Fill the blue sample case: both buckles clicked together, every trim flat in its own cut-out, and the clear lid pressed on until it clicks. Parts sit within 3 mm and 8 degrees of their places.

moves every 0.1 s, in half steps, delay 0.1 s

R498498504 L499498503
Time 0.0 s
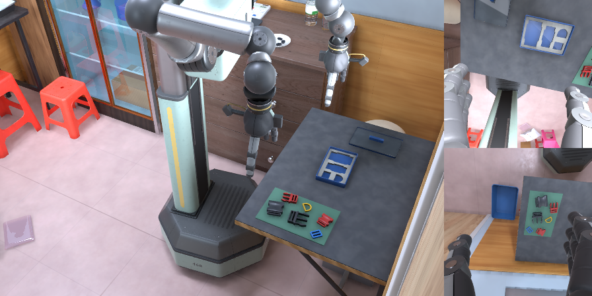C541 R515708482500600501534500594126t500425645i523574647m500574647r477574647e448625517 L581726576500600499467499406126t500576645i523426647m500426647r477426647e575638650

Li500498499r500498499
Li500490495r500490495
Li500483491r500483491
Li500478487r500478487
Li500484490r500484490
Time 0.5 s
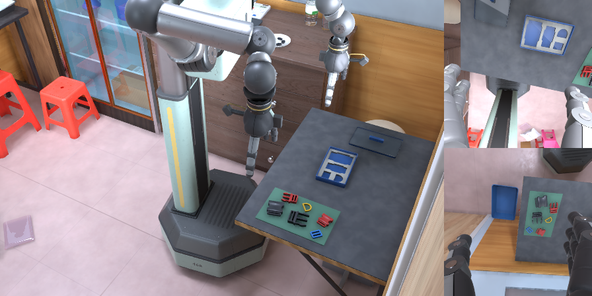C541 R515708482500600501534499594126t500425645i523574647m500574647r477574647e448625517 L581726576500600500467500406126t500576645i523412639m500426647r477412639e574638650

Li500489492r500489492
Li500493494r500493494
Li500494496r500494496
Li500496497r500496497
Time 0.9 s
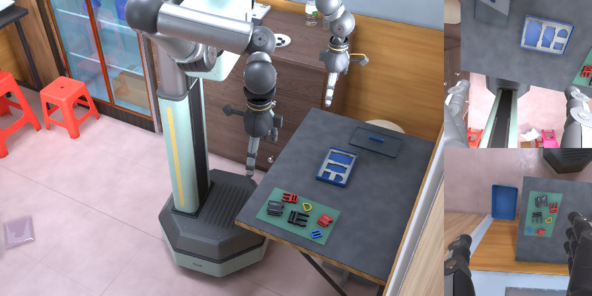C541 R515708482500600501534499594126t500425645i523574647m500574647r477574647e448625517 L581726576500600500467500406126t500576645i523400631m500426647r477400631e574638650

L498498504500492500500t500496500m500504500
L498498504500482500500t500493500m500507500e492492498
L498500504500464500500t500490500m500510500
L497498502499446498500t500489500m500511500e500500496
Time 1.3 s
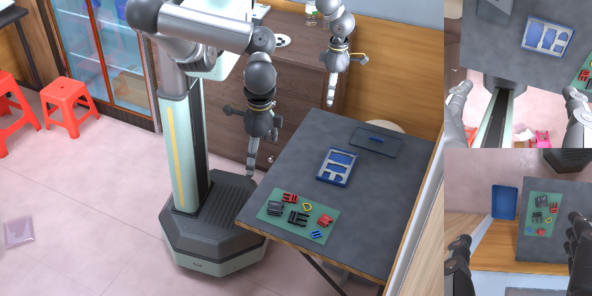C541 R515708482500600501534499594126t500425645i523574647m500574647r477574647e448625517 L581726577500600500481500402119t500569645i523398629m500433647r477398629e574637650

L498498501499446498500t500490500m500511500e495496496
R499498503 L499498503500462500500t500492500m500511500
L498500504500478500500t500494500m500511500
L499498503t500495500m500511500
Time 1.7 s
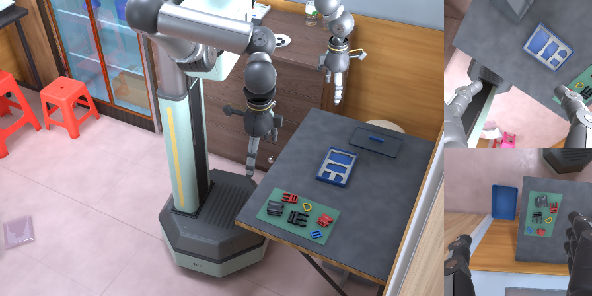C541 R515708482500600501534499594126t500425645i523574647m500574647r477574647e449625517 L581726576500600500511500401096t500559646i523398629m500446647r477398629e574637650

Lt500494499m500511500
Lt500493499m500511500
Lt500492499m500511500
Lt500491500m500512500
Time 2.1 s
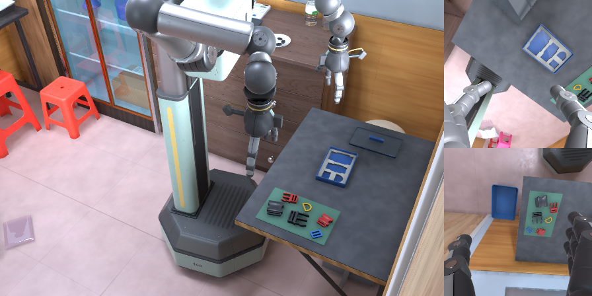C541 R515708482500600501534499594126t500425645i523574647m500574647r477574647e449625517 L581726576500600500512500401077t500553645i523398629m500459647r477398629e574637650

L498498504t500491500m500512500
L497498507t500491500m500512500
Lt500491500m500512500
Lt500491500m500512500
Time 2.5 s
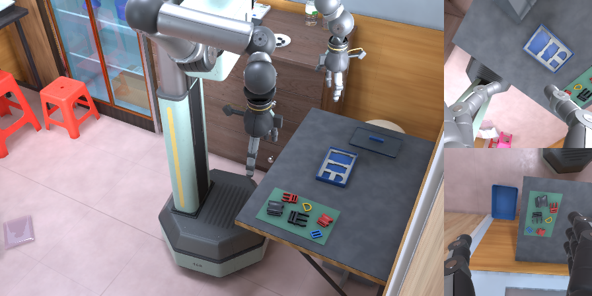C541 R515708482500600501534499594126t500425645i523574647m500574647r477574647e449625517 L581726577500600500512500401054t500544645i523398629m500472647r477398629e574637651

Lt500490500m500506500
Lt500489500m500506500
Lt500488500
Lt500488500
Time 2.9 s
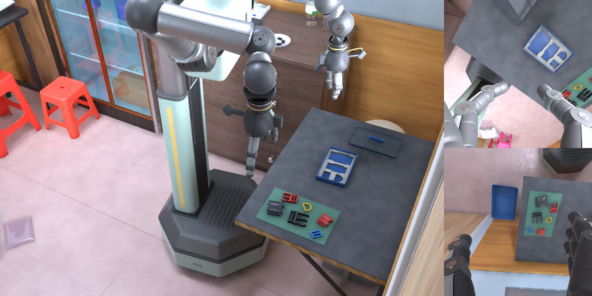C541 R515708482500600501534499594126t500425645i523574647m500574647r477574647e449625517 L581726577500600500512500401035t500533645i523398629m500480647r477398629e574637651

Lt500488500
Lt500494498i500501501m500510496r500501501
Lt500499500i500499500m500501500r500499500
Lt500498500 B501496494
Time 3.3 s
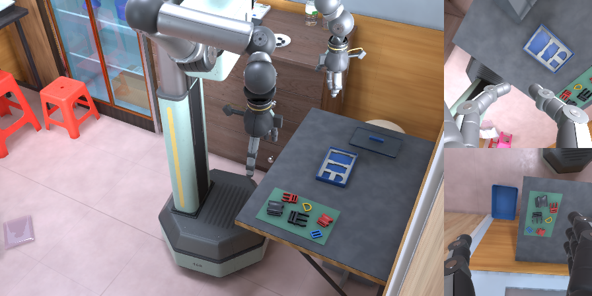C541 R515708482500600501534499594126t500425645i523574647m500574647r477574647e449625517 L581726577500600500512500401020t500523644i523398629m500486645r477398629e574637651

Lt500496499i500501500m500503499r500501500 B503487481
Lt500484495i500503503m500521491r500503503 B505475465
Lt500499500i500499499m500498500r500499499 B506465450
Lt500500501i500496496r500496496 B507458440
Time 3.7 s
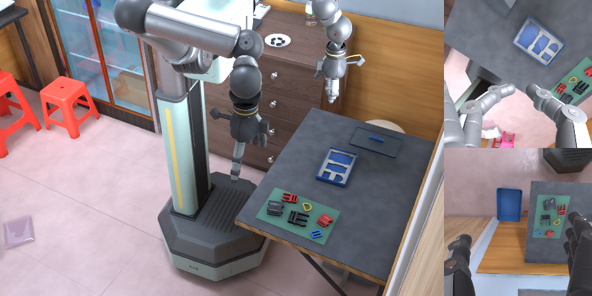C541 R500708471499600500543500590126t500425645i523574647m500574647r477574647e436625511 L574726558500600499502499400003t500516643i523401632m500495642r477401632e573637632

Li500497497r500497497 B507453433
Li500497497r500497497 B508451430
L497496507 B507453432
B507457437
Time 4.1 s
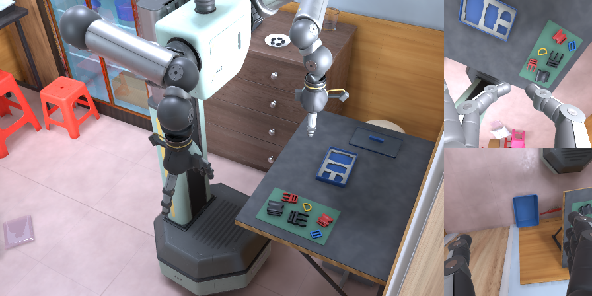C541 R459709447500600501560499580126t500425645i523574647m500574647r477574647e406625501 L550726518500600500482500402020t500520645i523400632m500482646r477400632e566637591

B506463445
B505471458
B503482474
B501493489
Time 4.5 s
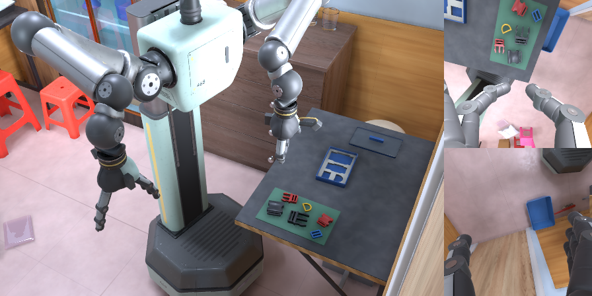C541 R432709438500600501570499571126t500425645i523574647m500574647r477574647e386625498 L531726496500600500469500405020t500520645i523400632m500482646r477400631e557637567

hold
hold
hold
hold
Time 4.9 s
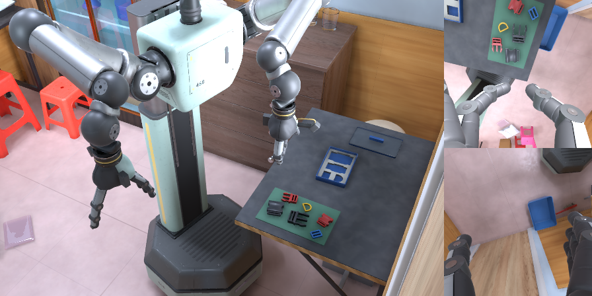C541 R433708439500600500570500571126t500425645i523574647m500574647r477574647e386625499 L533726497500600499469499405020t500520645i523400631m500482646r477400631e557637567

hold
hold
hold
hold
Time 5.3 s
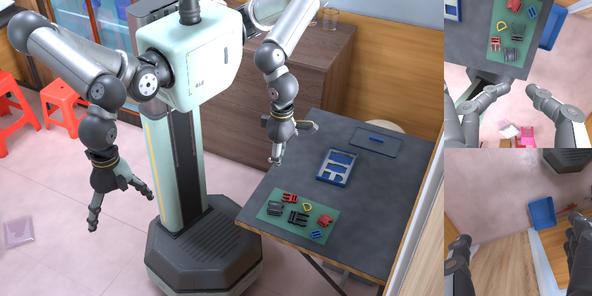C541 R432708438500600501570499571126t500425645i523574647m500574647r477574647e386625498 L531726496500600500469500405020t500520645i523400631m500482646r477400631e556637566

hold
L503514508
L509534513
L518562524
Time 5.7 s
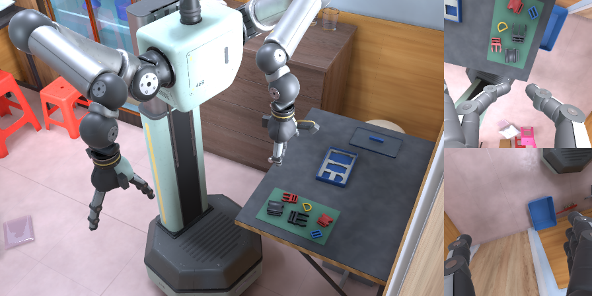C541 R432708438500600501570499571126t500425645i523574647m500574647r477574647e386625498 L532729498500600500469500405020t500520645i523400631m500482646r477400631e558639567

L526584533
L532600539
L533606541
L532606539
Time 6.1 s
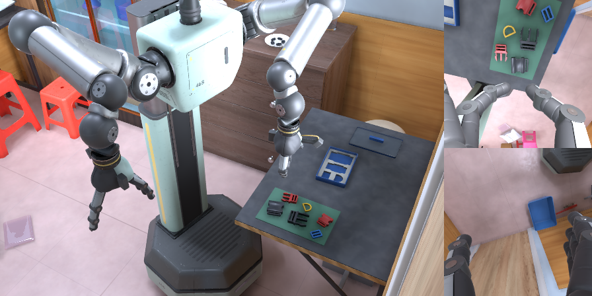C541 R432708438500600501570499571126t500425645i523574647m500574647r477574647e386625498 L539750505500600500469500405020t500520645i523400631m500482646r477400631e569649567

L529604538
L529602538e530554502
L527592535500500500500
L520568528
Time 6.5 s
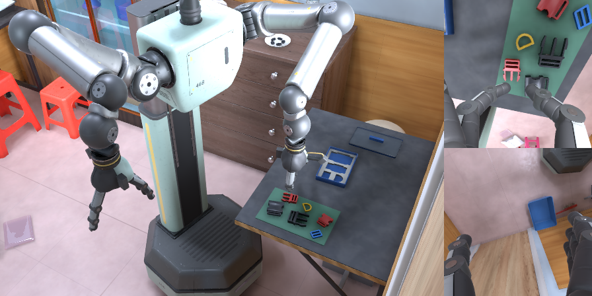C541 R432708438500600501570499571126t500425645i523574647m500574647r477574647e386625498 L545773512500600500469500405020t500520645i523400631m500482646r477400631e576661568

L512542519
L506518510
hold
hold
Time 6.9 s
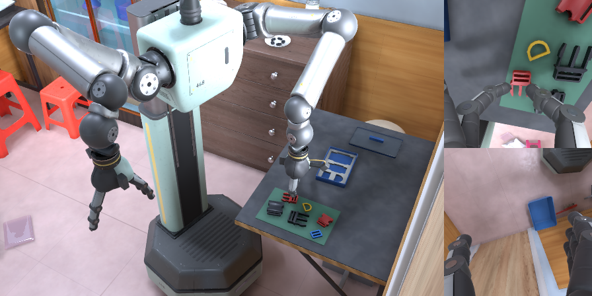C541 R432708438500600501570499571126t500425645i523574647m500574647r477574647e386625498 L547779515500600500469500405020t500520645i523400631m500482646r477400631e577665569

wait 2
L500502500
L501508497
L501514497500498500500
L500520500
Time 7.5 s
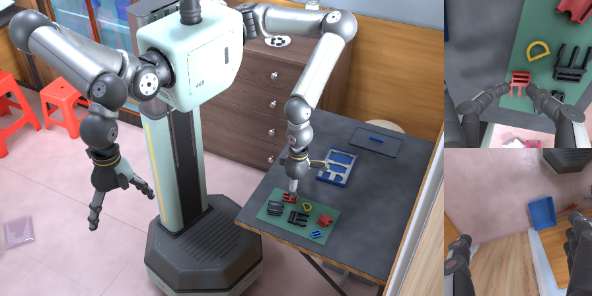C541 R432708438500600501570499571126t500425645i523574647m500574647r477574647e386625498 L547780514500600500469500405020t500520645i523400631m500482646r477400631e577666568

L499520503
L499518503
L499510503
L499504503
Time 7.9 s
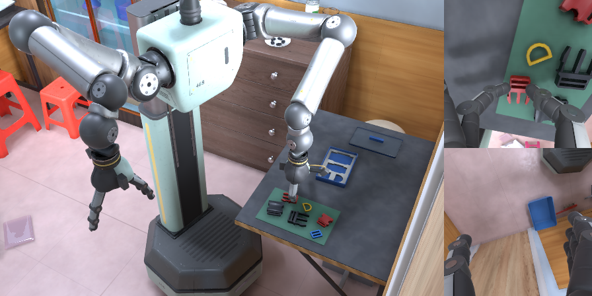C541 R432708438500600501570499571126t500425645i523574647m500574647r477574647e386625498 L547784514500600500470500405020t500520645i523400631m500482646r477400631e577669567

hold
hold
Lt500497500i500497498m500503500r500497498
Lt500496500m500504500
hold
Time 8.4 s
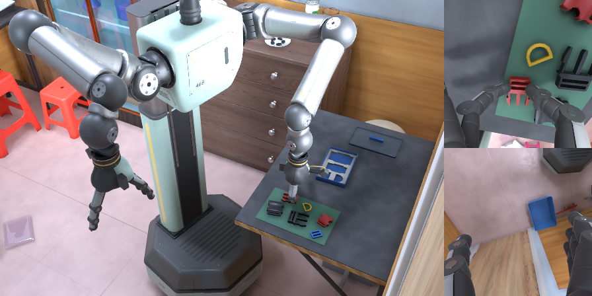C541 R432708438500600501570499571126t500425645i523574647m500574647r477574647e386625498 L547784513500600500470500405018t500519645i523399630m500483646r477399630e577669567

Lt500496500m500505500
Lt500495500
Lt500495500m500505500
Lt500495500m500506499
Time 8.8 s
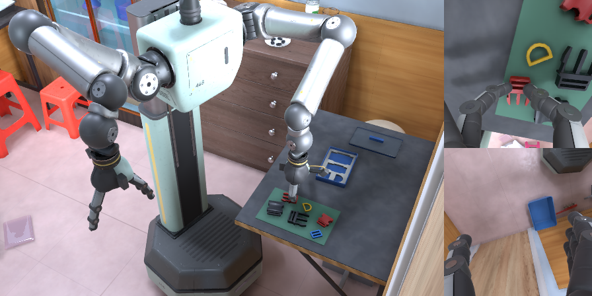C541 R432708438500600501570499571126t500425645i523574647m500574647r477574647e386625498 L547784514500600500470500405013t500516645i523398629m500485647r477397629e577669567

Lt500498499m500504498
Lt500494497i500503503m500511495r500503503
Lt500490495i500506505m500517492r500506505
L499498503t500488495m500519492
L499490503i500506505r500506505
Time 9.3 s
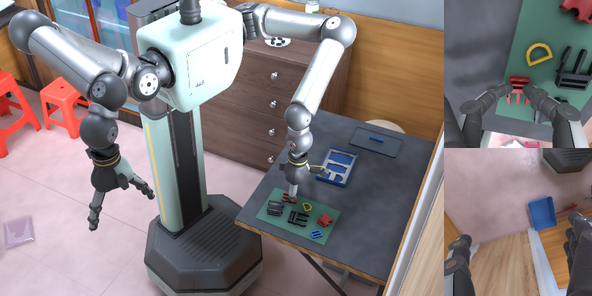C541 R432708438500600501570499571126t500425645i523574647m500574647r477574647e386625498 L547784514500600500470500405013t500516645i523402633m500485647r477402633e577669567

L501474502i500506505r500506505
L504458502500498500500i500507505r500507505
L515460498500484500500
L533474488500466500500i500505503r500505503
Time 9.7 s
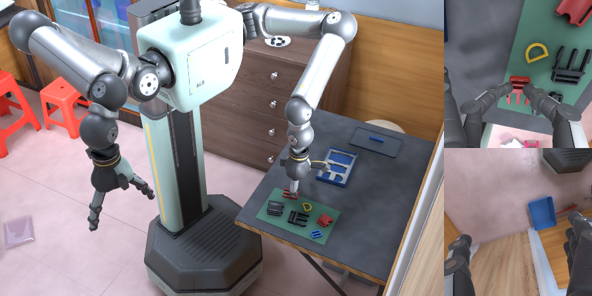C541 R432708438500600501570499571126t500425645i523574647m500574647r477574647e386625498 L548777513500600500474500403013t500516645i523409639m500485647r477409639e578665569

L557488478500444500500i500506504r500506504
L578496469498422501500i500507504r500507504
L588500467500412500500e508522502
L592498465499408498500
